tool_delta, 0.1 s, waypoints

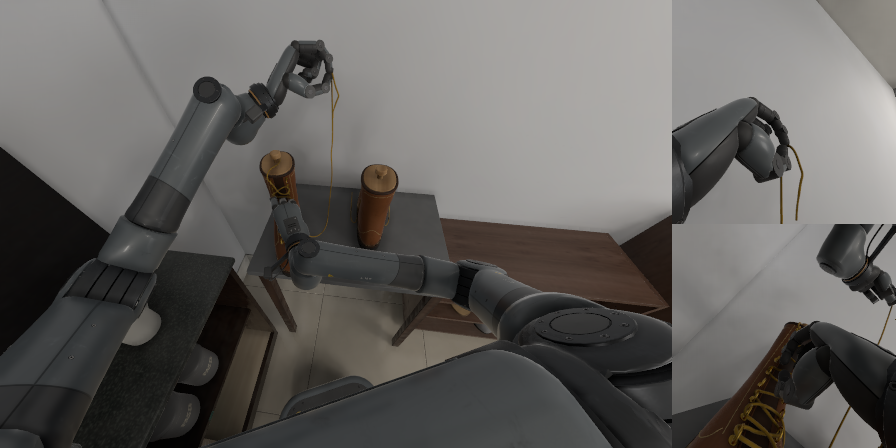R -156 471 447, -27 54 80, -21 -84 50, 0, tips 17 34 108, 25 58 109, 6 44 75, -13 40 67. L -7 147 525, 96 18 21, -4 84 -55, 0, tips 16 -38 109, 24 -50 108, 6 -44 65, -13 -42 58. Base. Camera 629, 0 76 65, 100 0 0

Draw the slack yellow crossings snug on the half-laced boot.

R500498499503497499501t499500500i500500500m500500500r500500500 L537436523501500500500t502494497i500504498m500500500r500500500 B500500500
